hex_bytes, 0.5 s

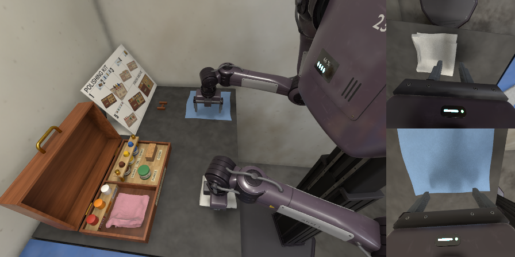R 43 632 699, 1 99 17, 99 1 -11, 107. L 49 637 249, 0 100 6, -11 6 -99, 41. Base. Camera 1508, -4 74 67, 100 5 0

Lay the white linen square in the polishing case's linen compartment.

80080080080080080005E80A7CF92F81B801801A14800800800
